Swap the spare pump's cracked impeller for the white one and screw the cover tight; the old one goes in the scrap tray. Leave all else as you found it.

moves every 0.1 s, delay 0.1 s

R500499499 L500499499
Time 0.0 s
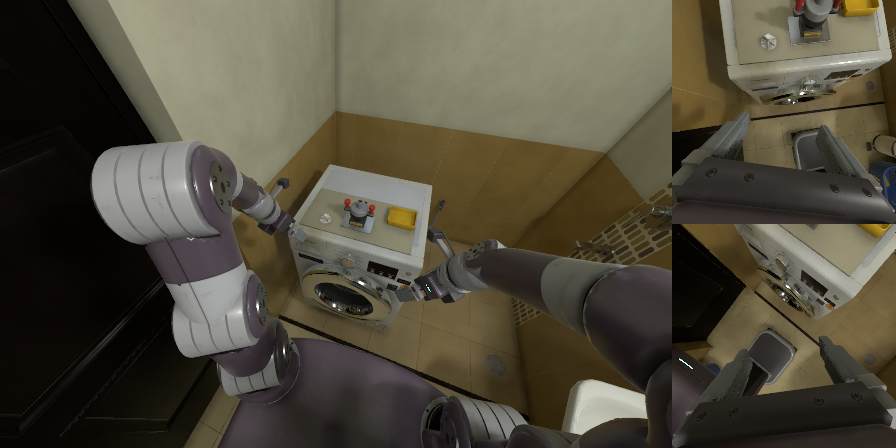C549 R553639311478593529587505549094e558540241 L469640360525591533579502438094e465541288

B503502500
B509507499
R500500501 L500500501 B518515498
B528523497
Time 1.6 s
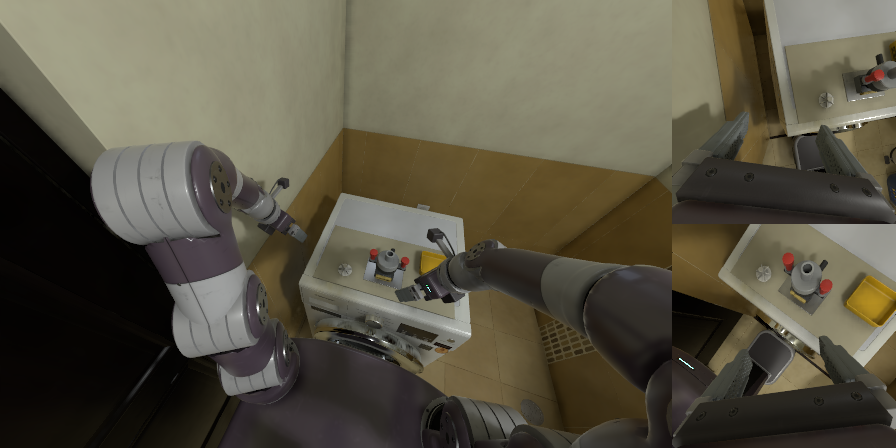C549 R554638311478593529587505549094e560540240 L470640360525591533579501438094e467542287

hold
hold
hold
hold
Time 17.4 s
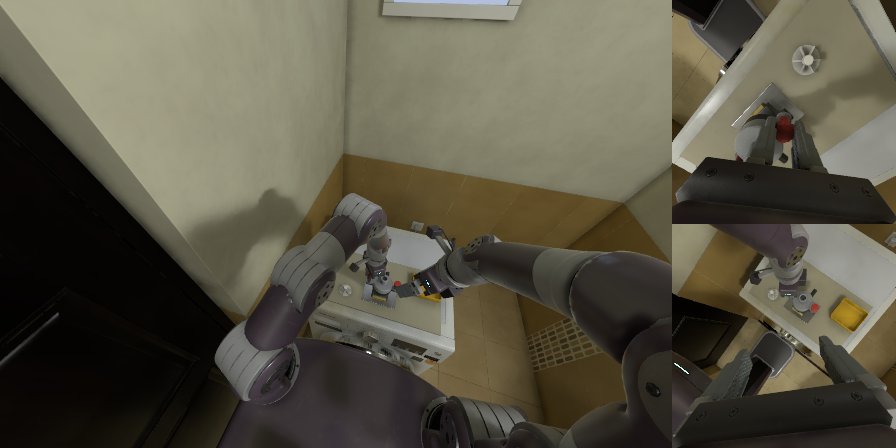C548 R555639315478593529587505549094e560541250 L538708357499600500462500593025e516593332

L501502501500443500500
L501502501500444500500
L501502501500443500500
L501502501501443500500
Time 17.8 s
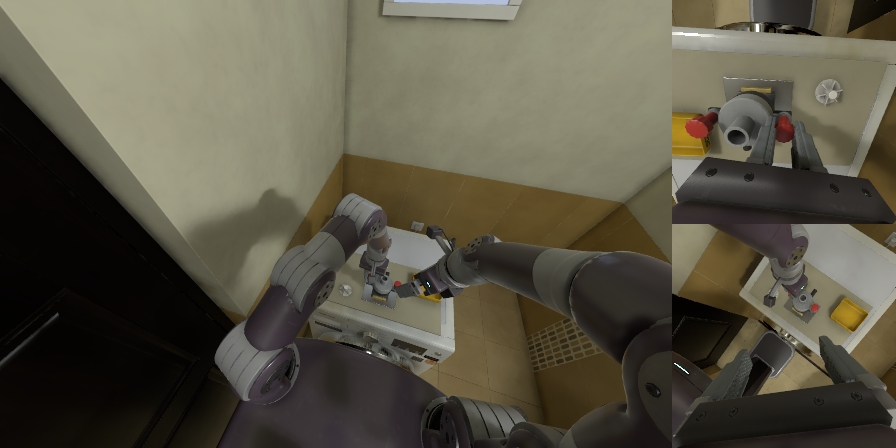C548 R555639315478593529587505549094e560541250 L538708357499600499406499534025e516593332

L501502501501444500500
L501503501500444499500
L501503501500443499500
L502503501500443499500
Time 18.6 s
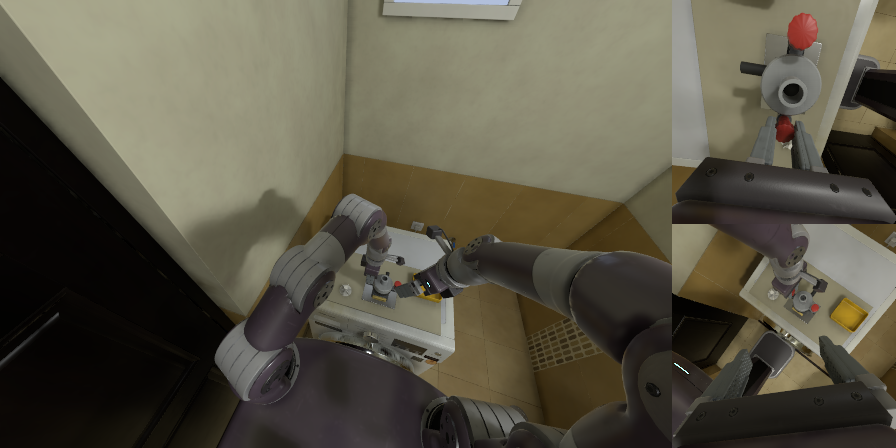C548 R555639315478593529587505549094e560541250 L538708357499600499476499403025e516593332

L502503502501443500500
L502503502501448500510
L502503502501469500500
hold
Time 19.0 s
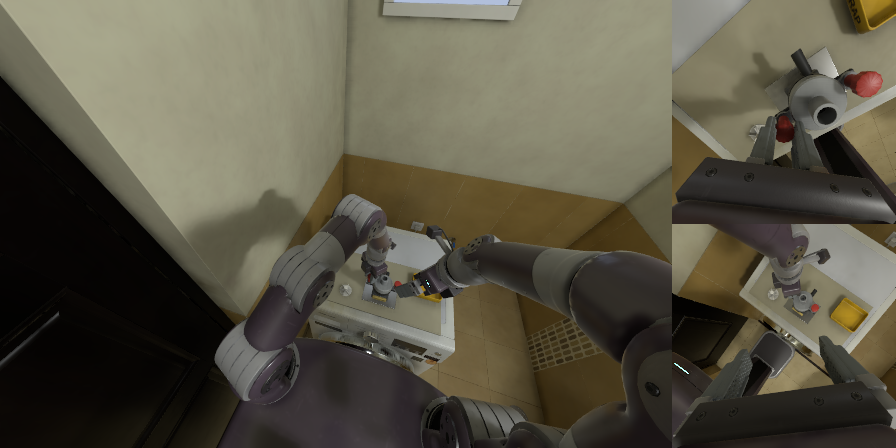C548 R555639315478593529587505549094e560541251 L538708357499600499553500415025e516593332

L501502502
L500501502500505500500
L500501502500525500500
L500502502500546500500
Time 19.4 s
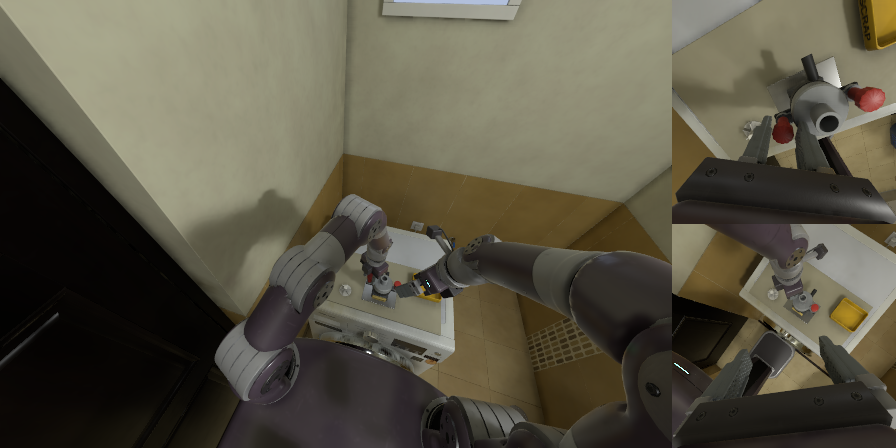C548 R555639315478593529587505549094e560541250 L538708357499600500559500419035e516593332

L501502502500555500500
L501502502500556500500
L501502502499557500500
L501501502499557500500
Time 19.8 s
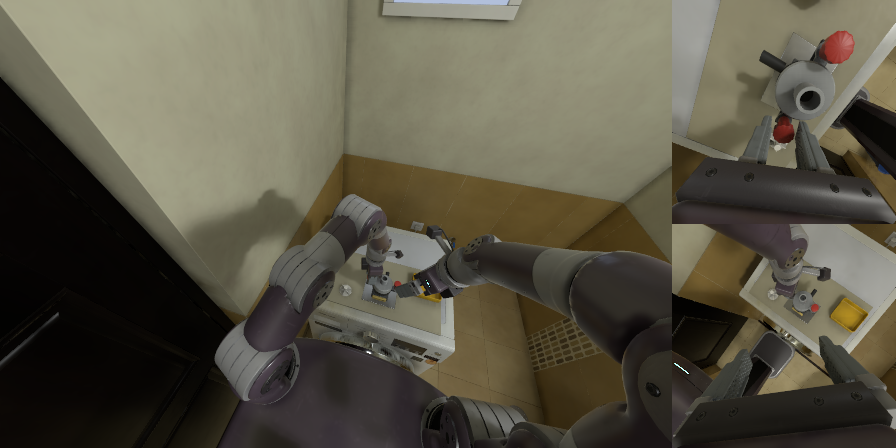C548 R555639315478593529587505549094e560541250 L538708357499600500489500401035e516593332

L501501502500556500500
L501502502500556500500
L501502502500557500500
L501502502499557500500
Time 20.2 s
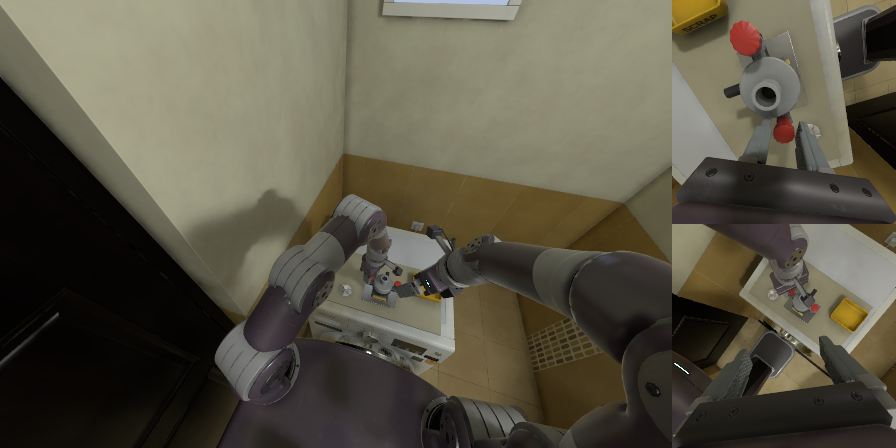C548 R555639315478593529587505549094e560541251 L538708357499600500419500442035e516593332

L501501501499556500500
L500502502500556500500
L500502502500557500500
L500502501500557500500
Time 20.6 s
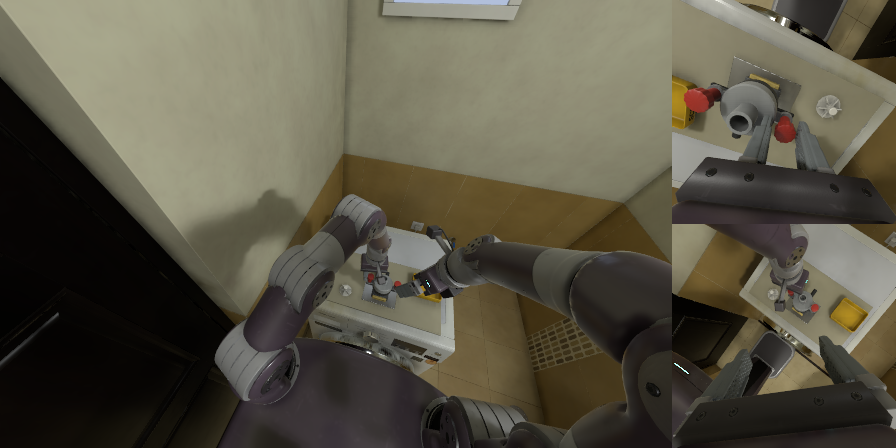C548 R555639315478593529587505549094e560541250 L538708357500600500402500521035e516593332

L501501501500556500500
Re497500484 L501502502500556500500e502489497
L501502502500556500500
L501502502500557500500
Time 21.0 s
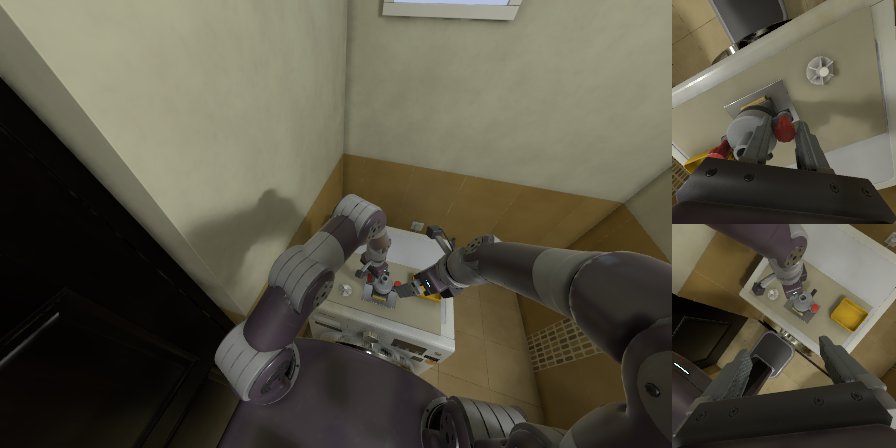C548 R555639316478593529587505549094e560542251 L538708357500600500450500587035e516593332

L501501502500557500500
L501501502500557500500
L501502502500556500500
L501502502501556500500
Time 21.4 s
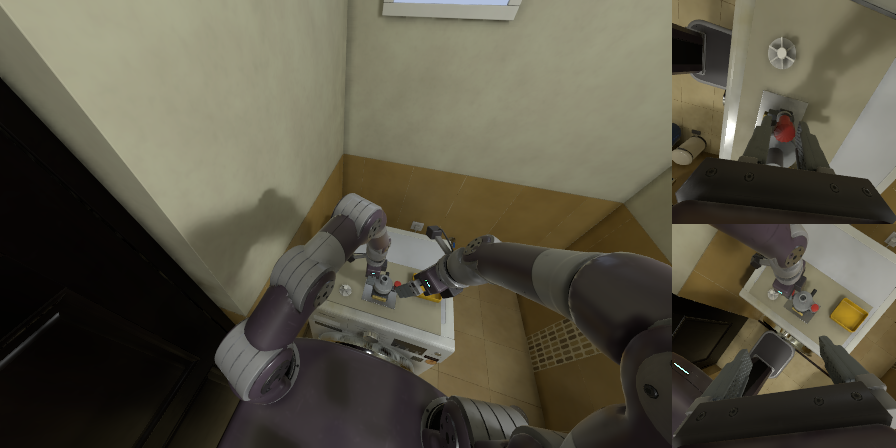C548 R555639315478593529587505549094e560542250 L538708357500600499531501595035e516593332

L500502502501557500500
L500501502500557500500
L501502502500556500500
L501502502500551500500
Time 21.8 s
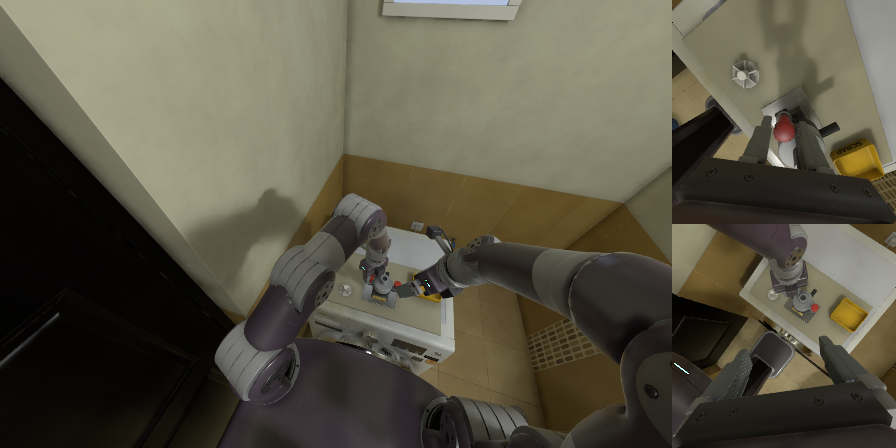C548 R555639315478593529587505549094e560542250 L538708357500600500591500540035e516593332

L501502502500531500500
L501502502500511500500
hold
hold
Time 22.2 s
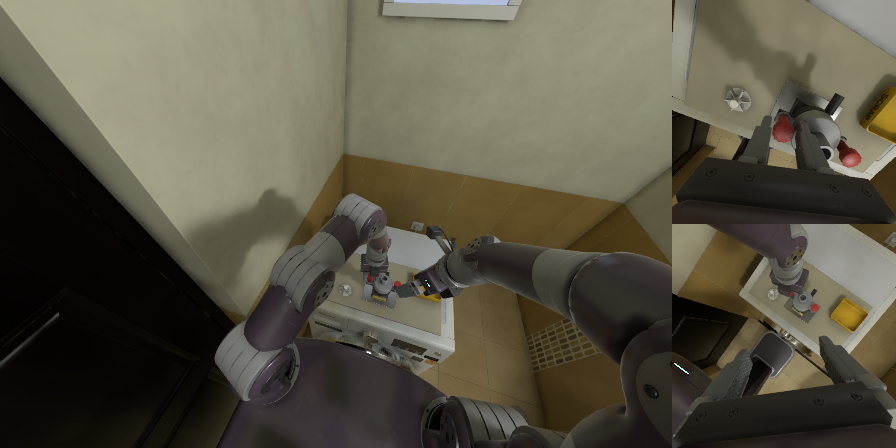C548 R555639315478593529587505549094e560542250 L538708357500600500600500493035e516593332

L500501502500499500465
hold
hold
hold
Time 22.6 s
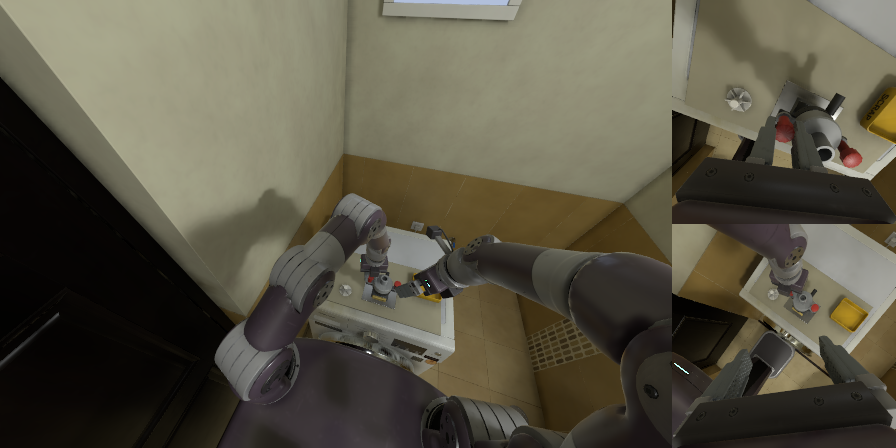C548 R555639315478593529587505549094e560542250 L538708357500600500600500494025e516593332

L501502502500495500500
L501502502500475500500
L501502502500455500500
L501502502500445500500
L501502502500444500500
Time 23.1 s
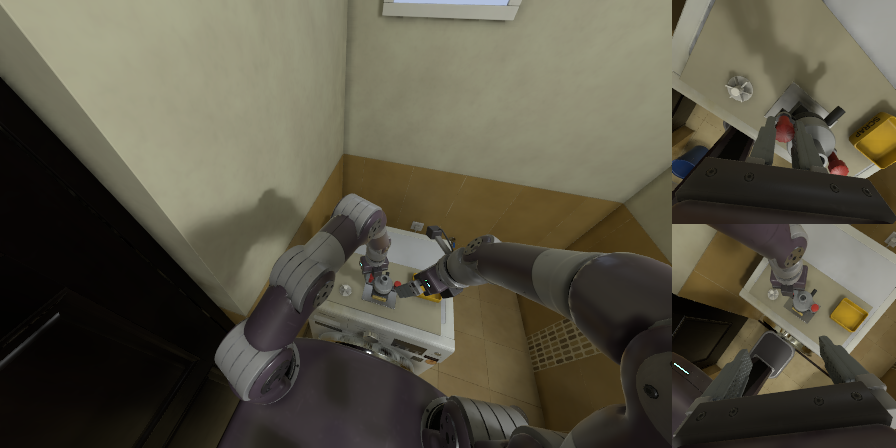C548 R555639315478593529587505549094e560542250 L538708357500600500596500528025e516593332

L501502502500444500500
L501502502500443500500
L501502501500443500500
L500502501500443499500
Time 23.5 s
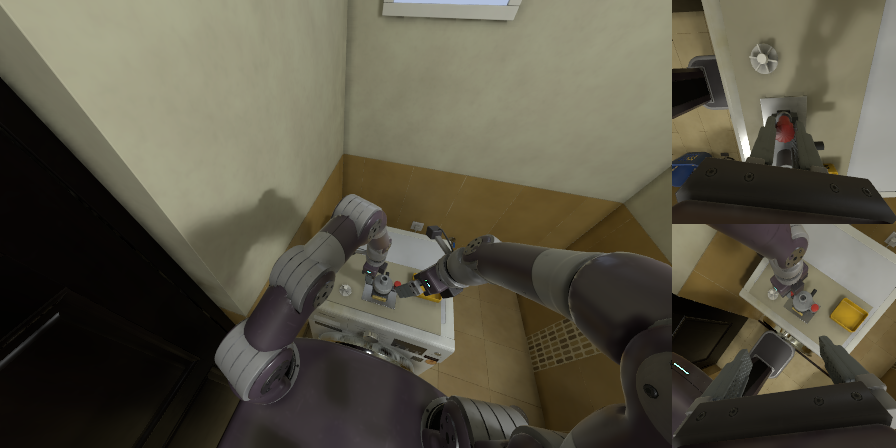C548 R555639315478593529587505549094e560542250 L538708357499600500544501590025e516593332

L500502501500444499500
L500502501500444500500
L501502501500443500500
L501502501500443500500
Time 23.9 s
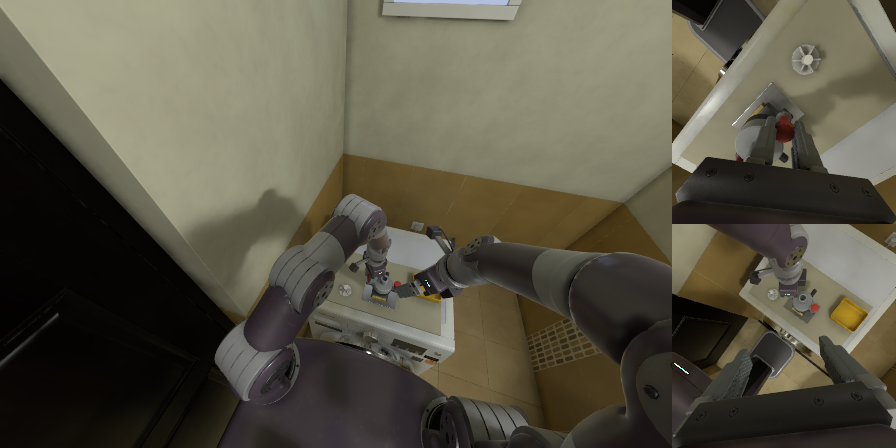C548 R555639315478593529587505549094e560542250 L538708357499600500463500593025e516593331

L501502501500443500500
L501502500500444499500
L501502500500444499500
L501502500500443499500
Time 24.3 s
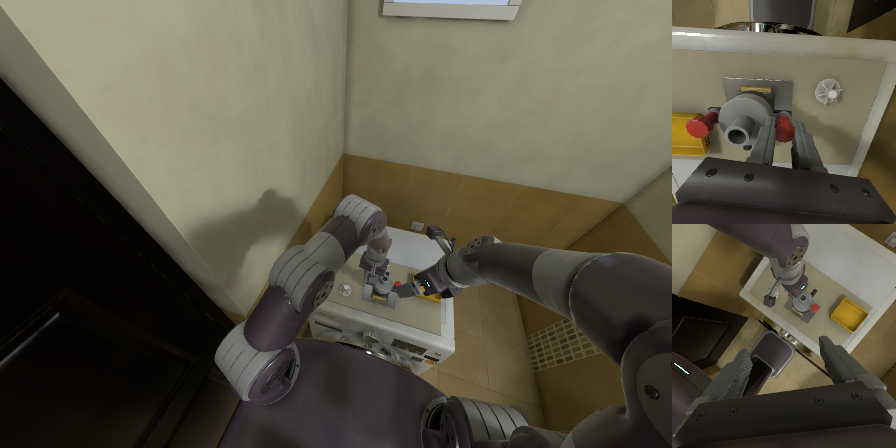C548 R555639315478593529587505549094e560542250 L538708357499600500406499535025e516593331

L501502501500443499500
L501502501500444499500
L502502501500444499500
L502502501500443499500
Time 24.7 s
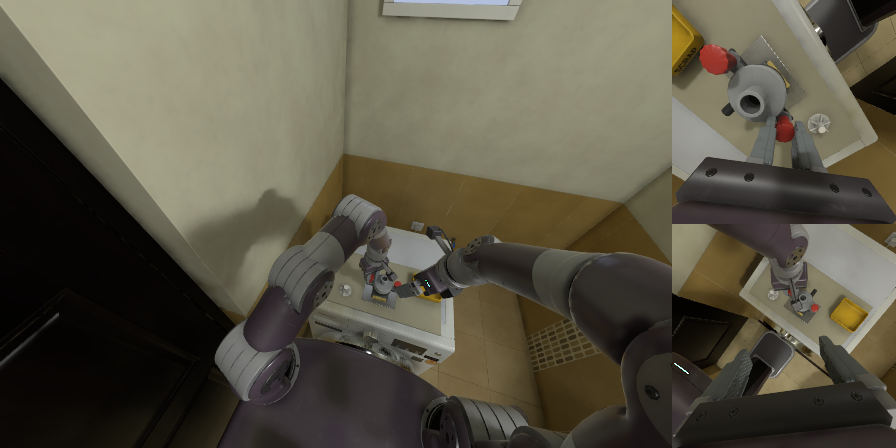C548 R555639315478593529587505549094e560542250 L538708357499600500411499454025e516593331

L502502501500443499500
L502502501501443499500
L502502501501444500500
L502502501501444500500
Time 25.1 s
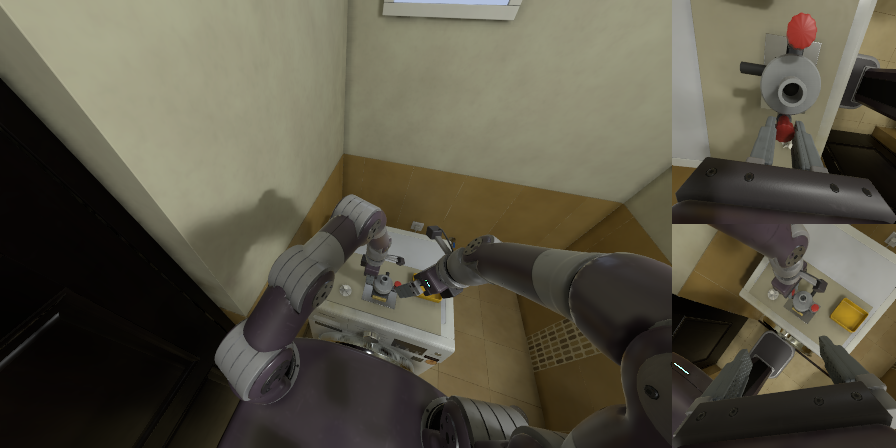C548 R555639315478593529587505549094e560542250 L538708357499600499475499403025e516593331

Re497500484 L502502502501443500500e501489497
L502502502501448500510
L502502502501469500500
L502502502501489500500
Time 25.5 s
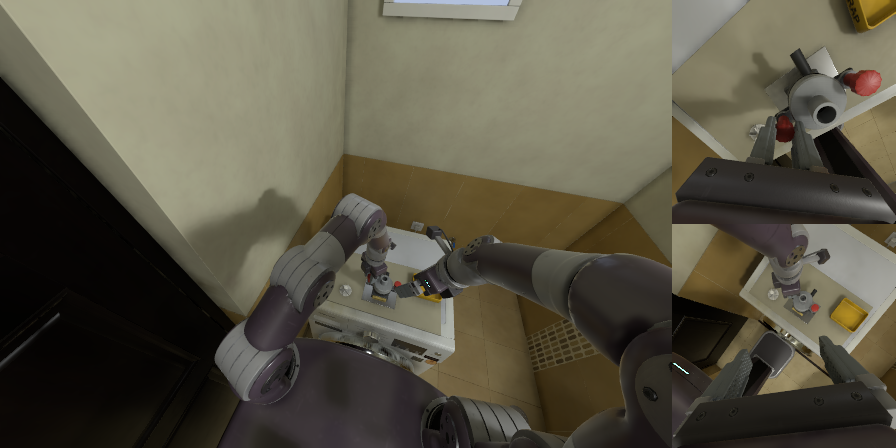C548 R555639315478593529587505549094e560542250 L538708357499600499553500415027e516593332

hold
L500502502500506500500
L500502502500526500500
L500502502500546500500
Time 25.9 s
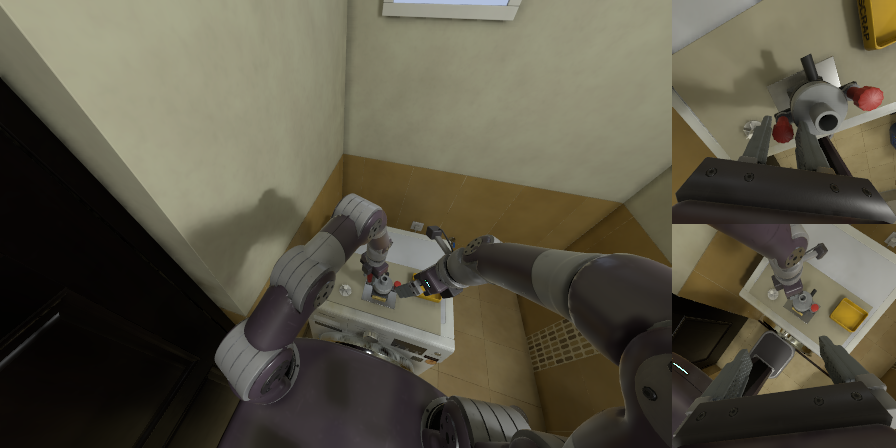C548 R555639315478593529587505549094e560542250 L538708357499600500558500419035e516593332

L501502502500555500500
L501502502500556500500
L501502502500556500500
L501501502499557500500
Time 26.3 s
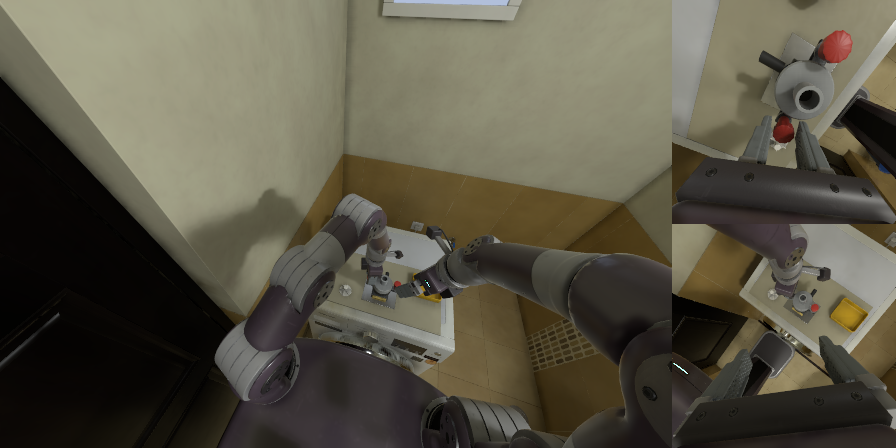C548 R555639315478593529587505549094e560542250 L538708357499600500488500401035e516593332

L501501502499557500500
L501502502500556500500
L500502502500556500500
L500502502500557500500
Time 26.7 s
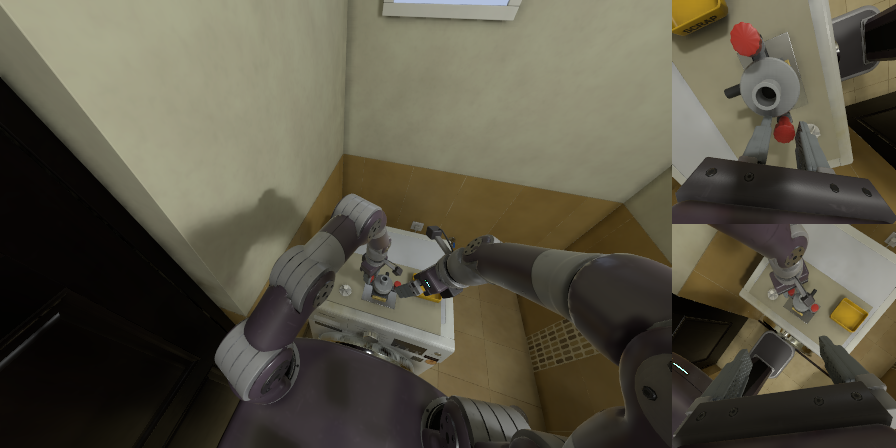C548 R555639315478593529587505549094e560542250 L538708357500600500419500442035e516593332

L501502502500557500500
L501502502500557500500
L501501502500556500500
L501501502500556500500
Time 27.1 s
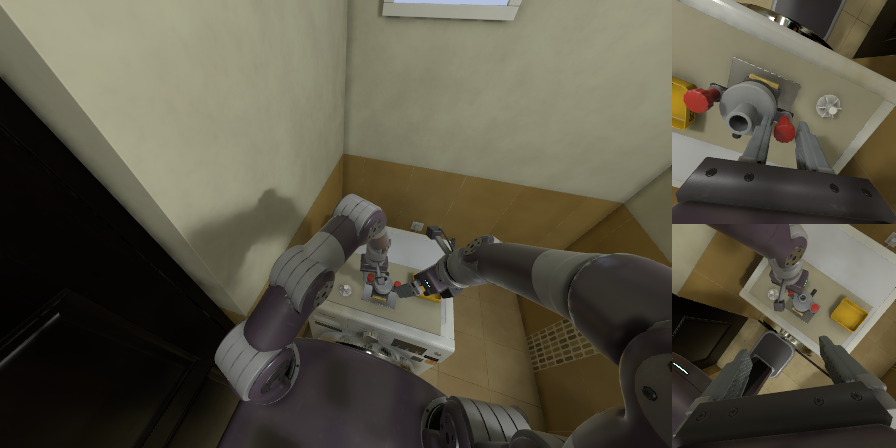C548 R555639315478593529587505549094e560542250 L538708357500600500402500522035e516593332

L501502502500556501500
L501502502500557501500
L501502502500557500500
L500501502500556500500
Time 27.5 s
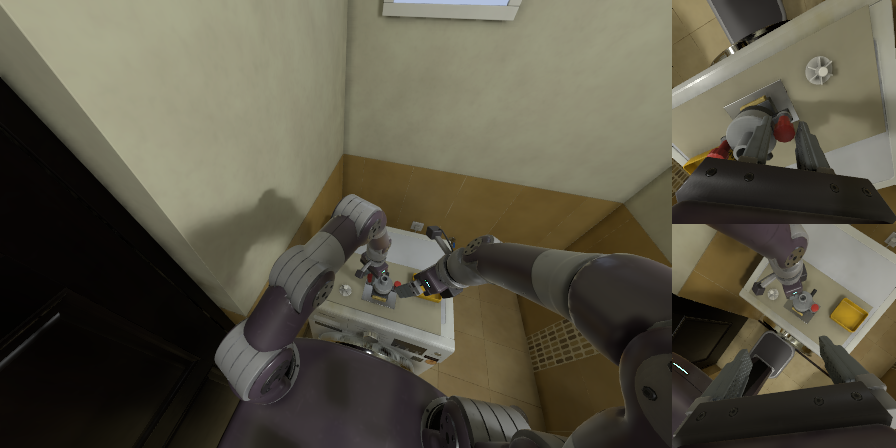C548 R555639315478593529587505549094e560542250 L538708357499600500451500587035e516593332

L500501502500556500500
L501501502500557500500
L501502502500557500500
L501502501500557500500
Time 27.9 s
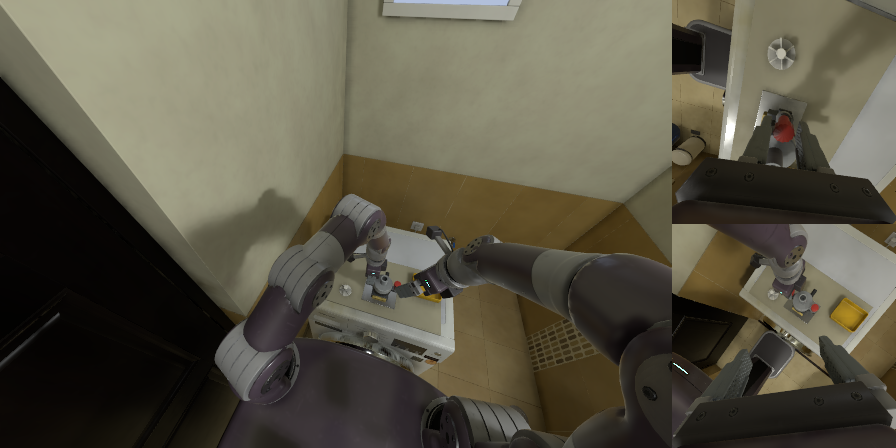C548 R555639315478593529587505549094e560542250 L538708357500600500531500595035e516593332

L500502501500556500500
L500502502500556500500
L501502502500556500500
L501502502500551500500
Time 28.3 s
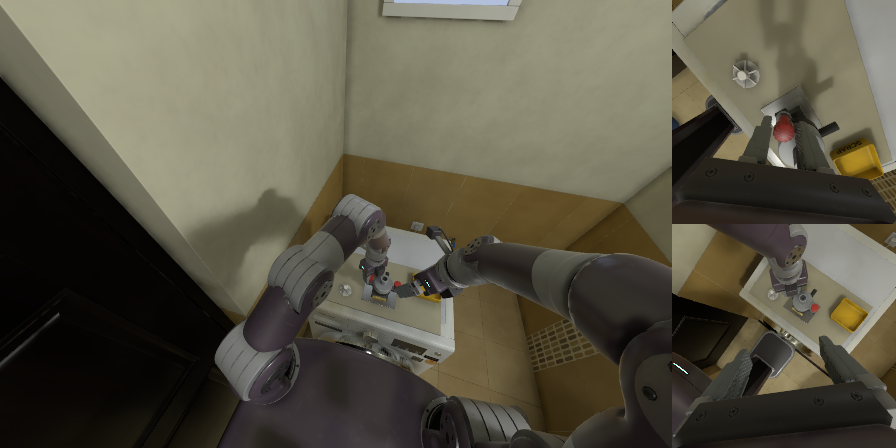C548 R555639315478593529587505549094e560542250 L538708357500600500591500540035e516593332

L501502502500531500500
L500502502500511500500
hold
hold
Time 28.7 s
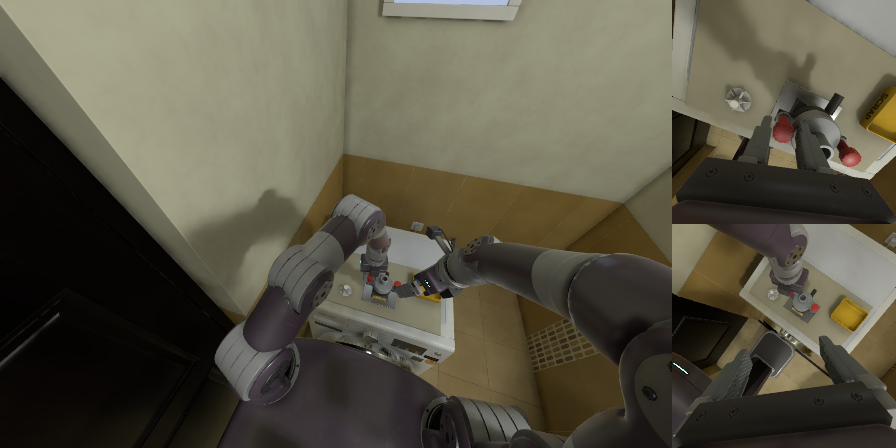C548 R555639315478593529587505549094e560542250 L538708357500600500600500493035e516593332

L501502501
L501502501500500500465
hold
hold
hold
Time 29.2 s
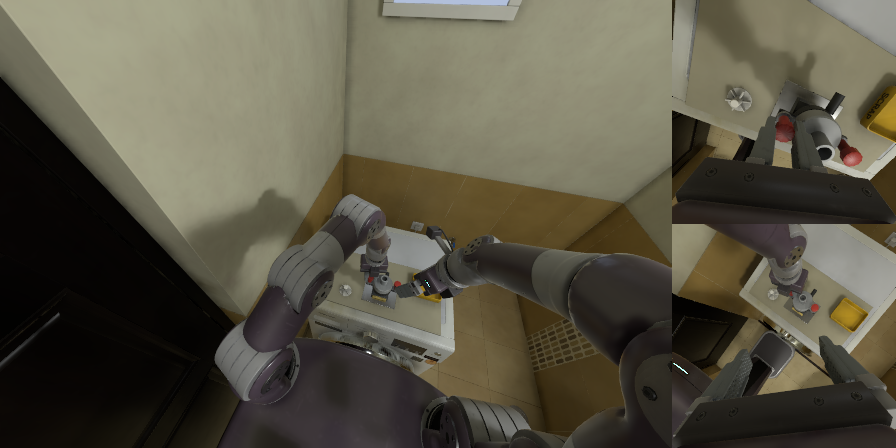C548 R555639315478593529587505549094e560542250 L538708357500600500600500493025e516593331

L501502502500496500500
L501501502500478500500
L501501502500459500500
L501501502500450500500
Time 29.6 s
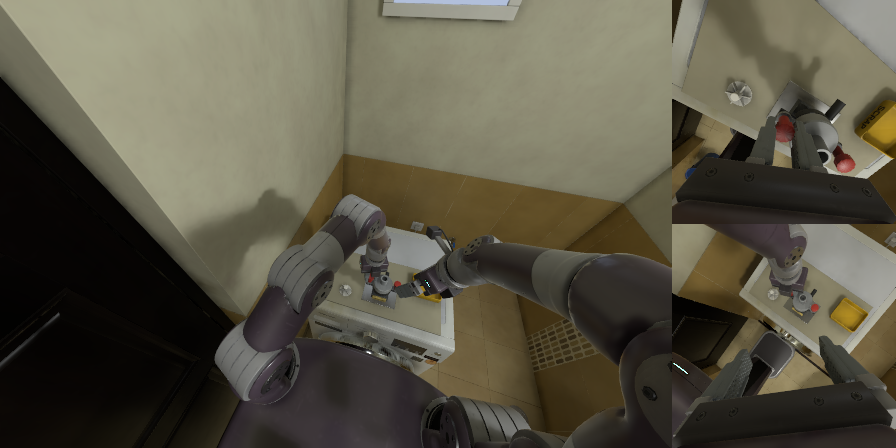C548 R555640315478593529587505549094e560542250 L538708357500600500599500515025e516593331

L501501502500448500500
L501501501500448500500
L501501501500447500500
L501501501500447500500
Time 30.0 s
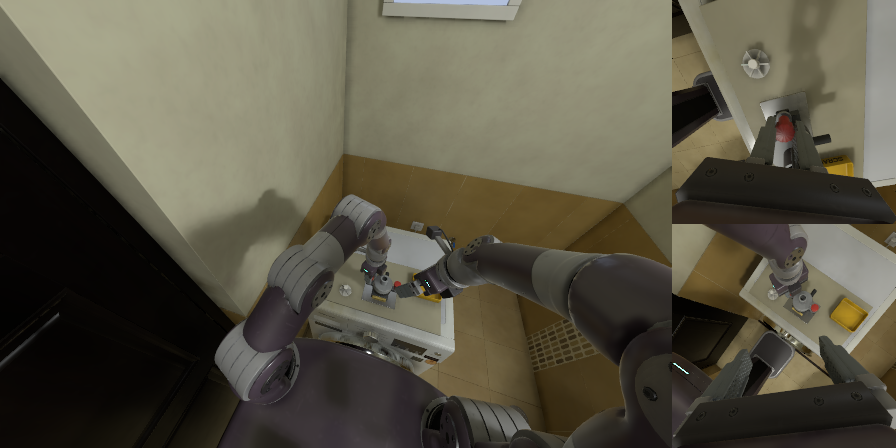C548 R555640315478593529587505549094e560542250 L538708357499600500561500579025e516593331

L501501501500448500500
L500501501500448500500
L500501501500447499500
L501501501500447499500
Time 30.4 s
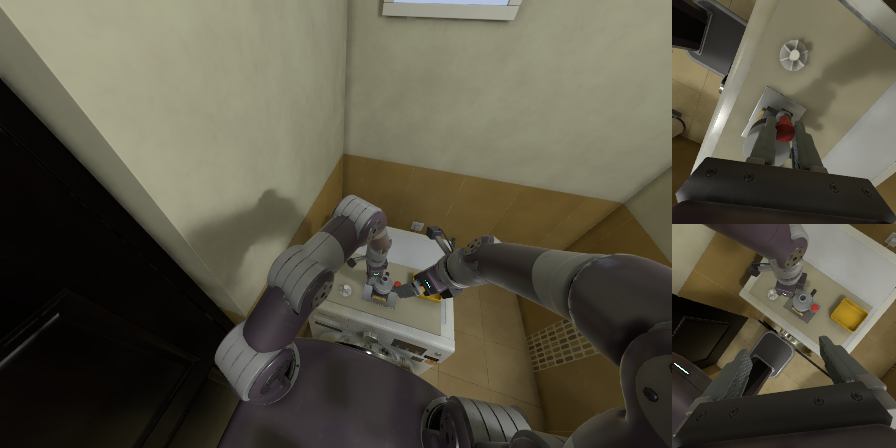C548 R555640315478593529587505549094e560542250 L538708357499600500488500599025e516593331

L501501501499447500500
L501501501499448500500
L501501502500447499500
L501501502500447499500
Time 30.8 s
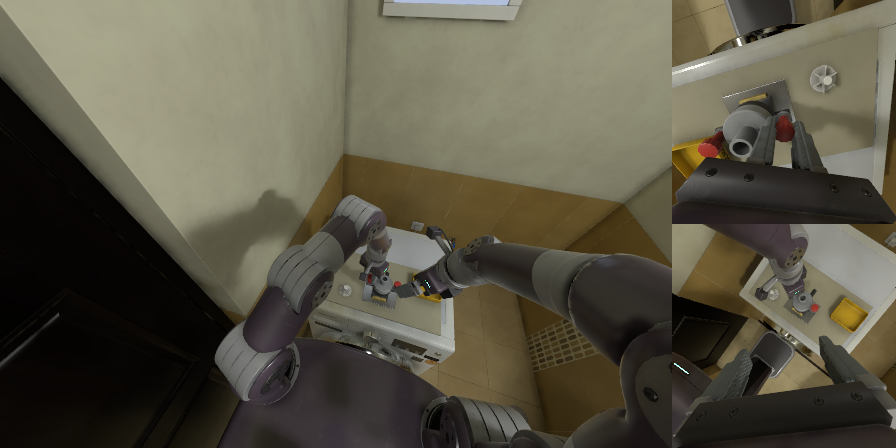C548 R555639315478593529587505549094e560542250 L538708357499600500422499562025e516593331

L502501502500448499500
L502501502500448499500
R501502502500500500497 L502501502500447499500
R507508504498501500500 L502501502500447499500
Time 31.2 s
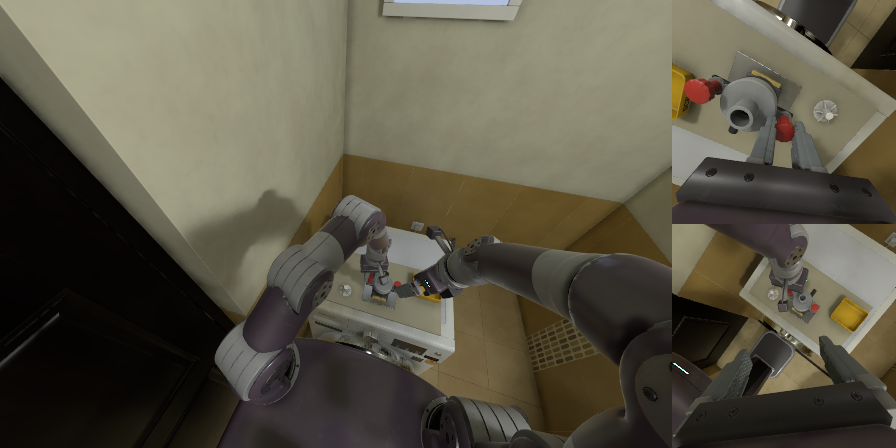C548 R555639315478593529587505549094e560542250 L538708357499600499401499490025e516593331

R515516507497502499492 L502501502501447499500
R524527512495504498500 L502501502501448499500
R531535515493506497491 L502501502501448499500
R537541517492507496500e515510538 L502501502501447500500
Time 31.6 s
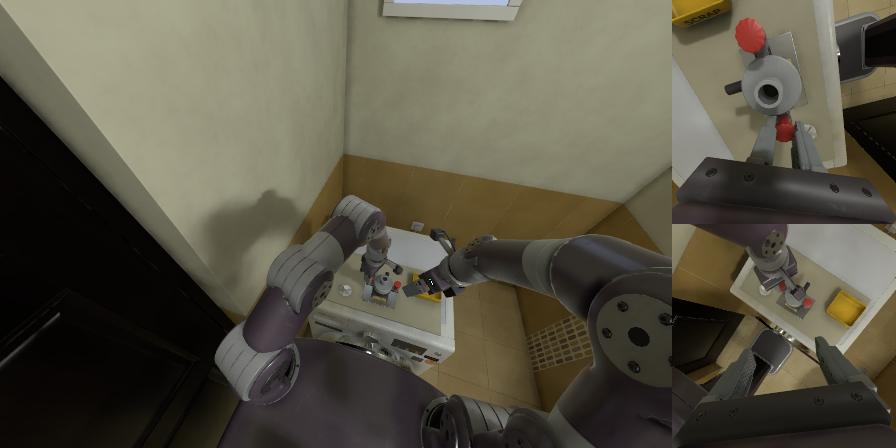C548 R562648318480595524589507545075e562544259 L538708357499600499436499423025e516593331

R540544518492507495491e518514540 L502501502501447500500
R541545518492507495500e520519539 L502501502501447500500
R542545518493508494491e521522537 L502502502500448499500e500491493
R542544519493508494500 L502502502500448499500
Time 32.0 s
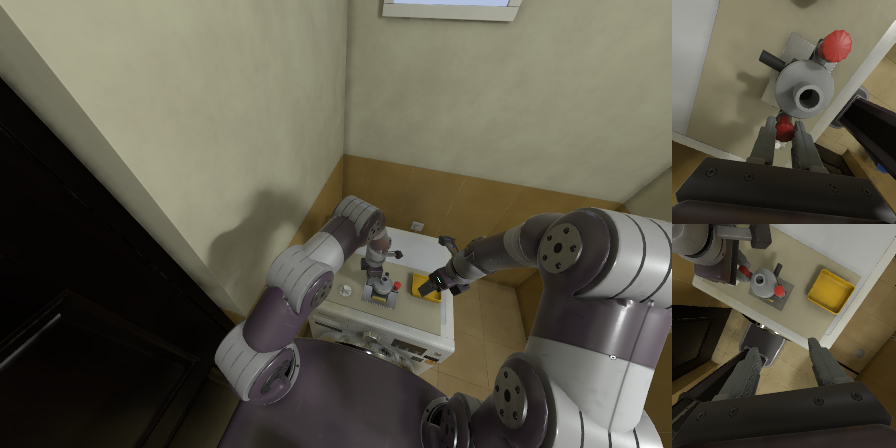C548 R578667325488598514593507535057e572553280 L538708357499600500509500400025e516593331

R541544519493507494493 L502501502500451500500
R539543518493507494500 L502498502500469500500
R536538516494507494496 L502496502
R528530513496505495500 L502497502
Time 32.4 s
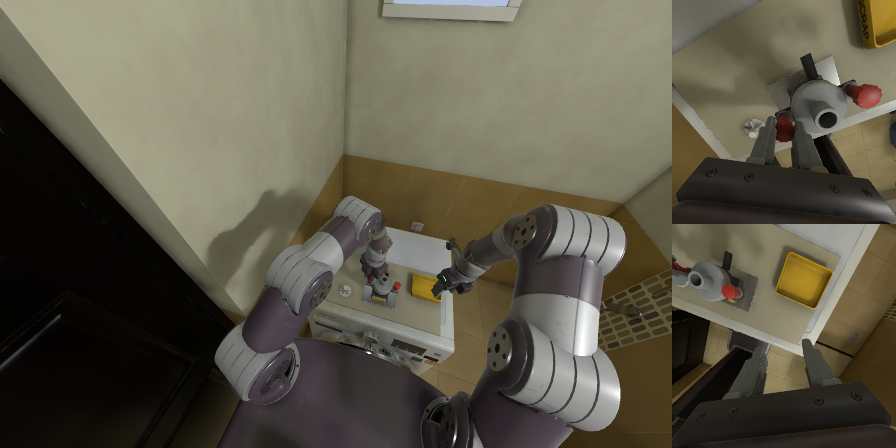C548 R595685331496600503597503524045e582568297 L538708357499600500561500421025e515593330

R519520510498503496500
R510511506499502498500
L502501502500500499500
R501502502500500499500
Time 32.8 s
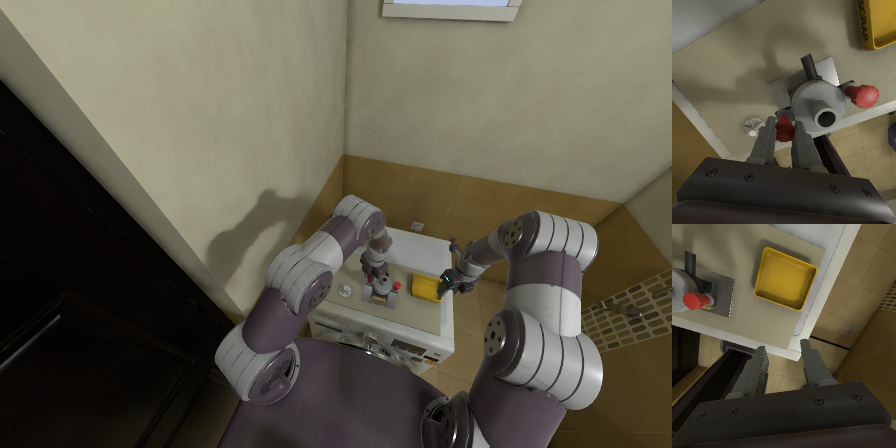C548 R601692333499600500598501520045e587577303 L538707356499600500561500421025e515592330

R501501502
hold
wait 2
R501502503
R501503504
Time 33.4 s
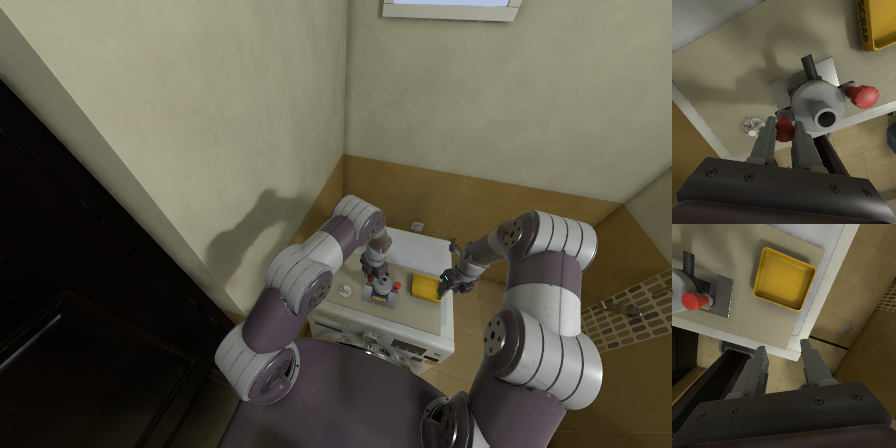C548 R601692334500600500598500520045e587577303 L538707357499600500562500421025e515592330

hold
hold
R500502502 L502500502
R494503505 L501491502
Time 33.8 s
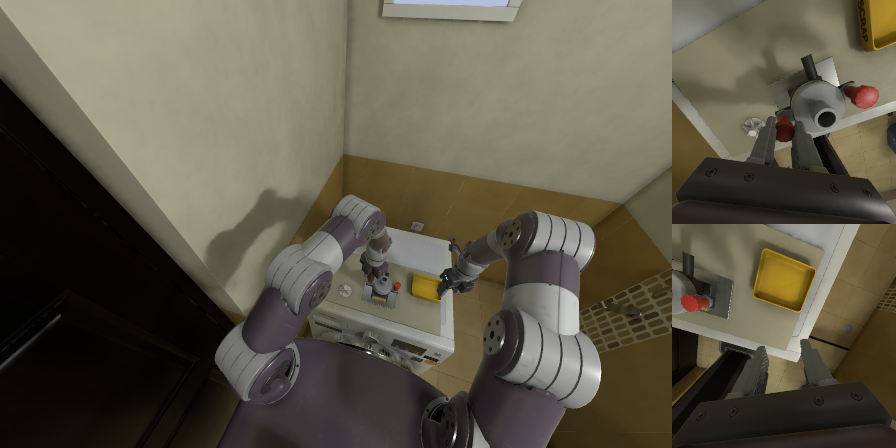C548 R601692334500600500598500520045e587577304 L538707357499600500562500421025e515592330

R486504508 L499483504
R476505511 L485484513
R468506514 L469491523
R464506516 L458499530500499501500
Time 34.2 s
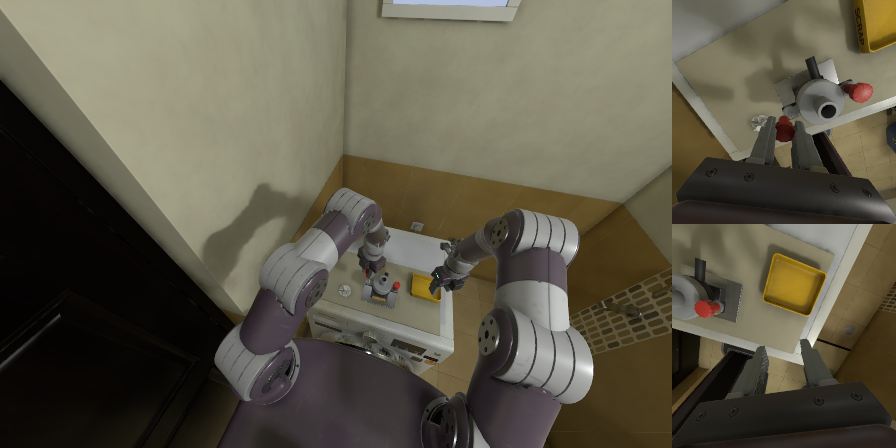C548 R593694337500600500598500520045e582578306 L533701360500600500561500421025e512588331

R463507517 L455506533
R463507517 L456514533500499501500
R464507516 L460521530
R465506516 L470535522501499501500
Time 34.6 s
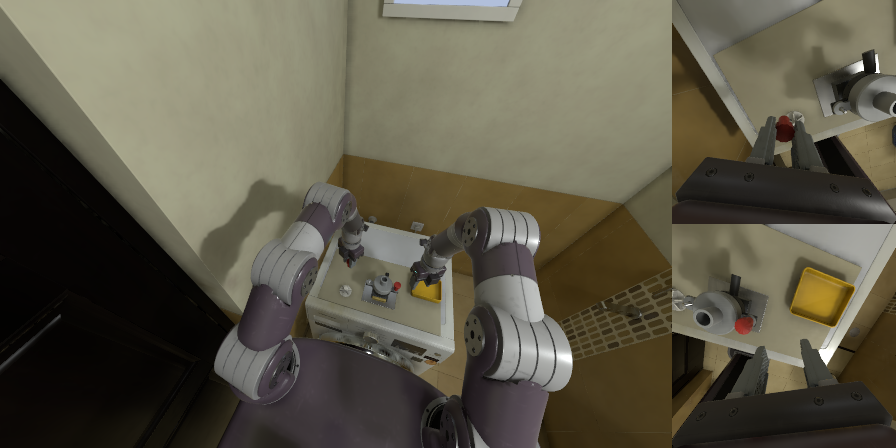C548 R578696343501600500598499520045e573580310 L516704372500600499563499422025e501589338

R467506515 L482547515
R474506512 L493551508
R481505509 L499547504500499500500
R490503506 L502535502
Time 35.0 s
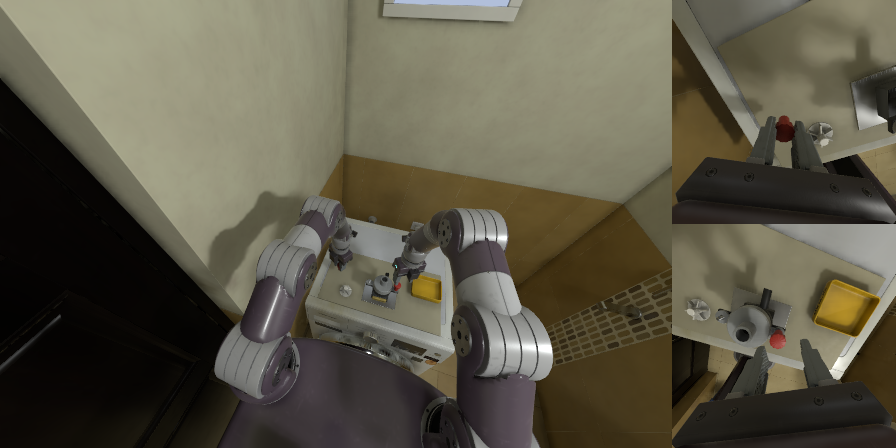C548 R566698348501600500598499520045e565583313 L509722377499600499564500423025e497604345

L502523501501500500500
R501502501500500501500 L502512501
hold
hold
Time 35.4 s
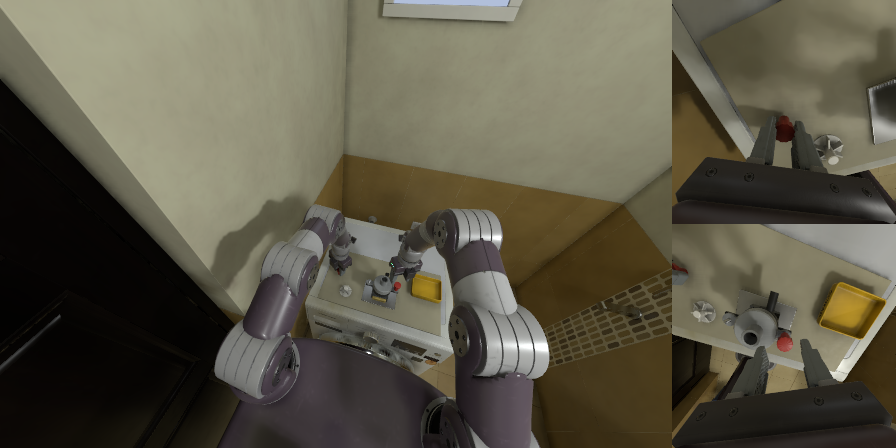C548 R564698349500600500598500520045e563584313 L508729377499600500564500423025e497613346

hold
R502508501500500500496 L501502502500500500517
R502515499499500500492
R502520498
R502522500500501500490
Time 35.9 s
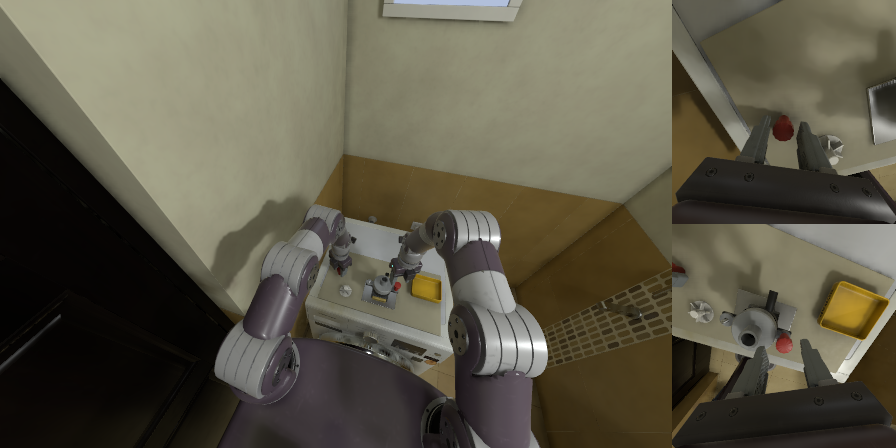C548 R564701348500600499598500520045e563586314 L509729377500600500564500423042e497613346

R501521501
R501517502500500500500 L501500502
R501510502 L501492502
R501504502500500500464 L501481501500501499503
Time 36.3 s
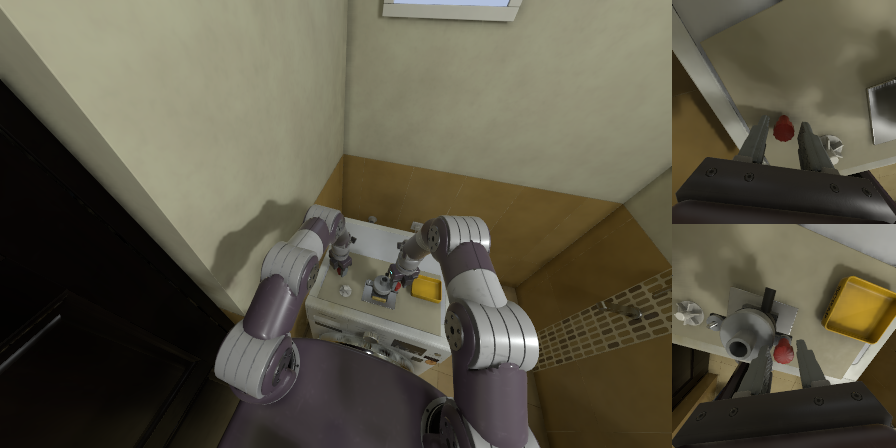C548 R564709348500600499598500520035e563592317 L508729377500600500564500423042e497613346

L503469497500505495500
L505463492501509489504
L507466488502514483500
R501502501500496501500 L508473486504517479503
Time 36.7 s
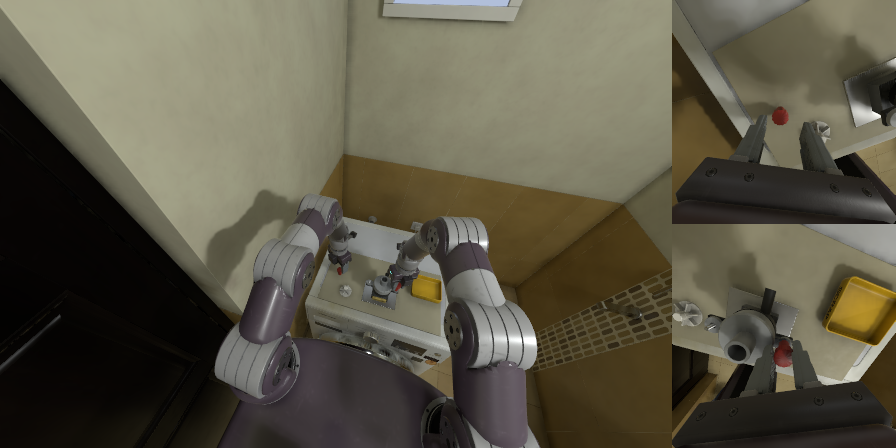C548 R564709348500600499598500520025e563593317 L509717375508600501558496419047e494600344

R501502501500477501500 L508477485506518477500
R501502501500456501500 L509478485508518476504
R501502501500446501500 L510477486510518476500
R502502501500444501500 L509477486512517477500
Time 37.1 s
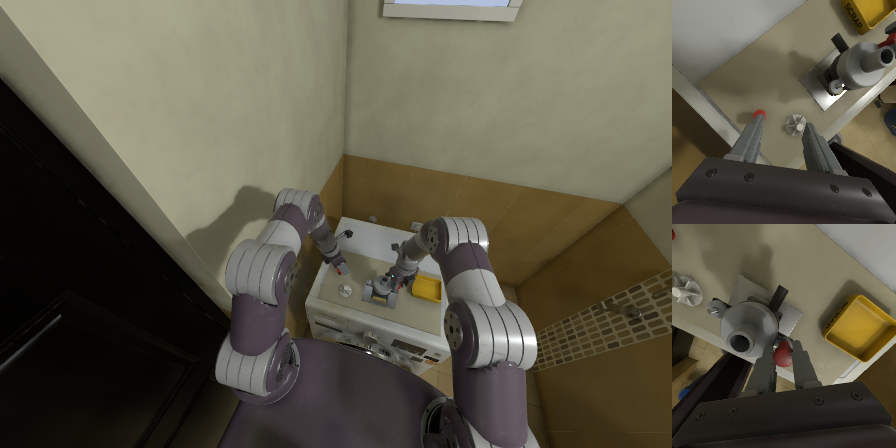C548 R564709348500600499586501550025e564593317 L512705368539592503533489406054e484592337

R502502502500444501500 L508478486512515479500
R502502502500444500500 L507482488510512482500
R502502502500444500500 L505490494506507489500
R502502502500444501500 L503497500502502495503
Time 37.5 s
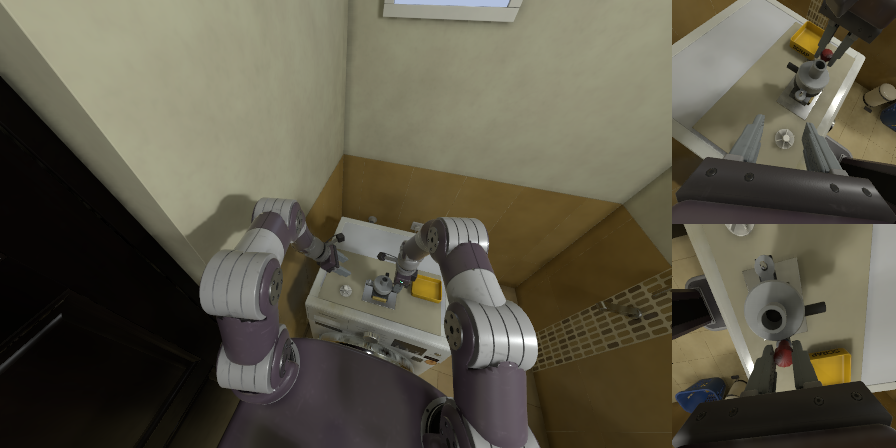C548 R564709348500600499522501598025e564593317 L515695362566575506510499401054e475591330

R502502502500444500500
R502502502500444500500
R502502503500445500500
R502502503500444500500
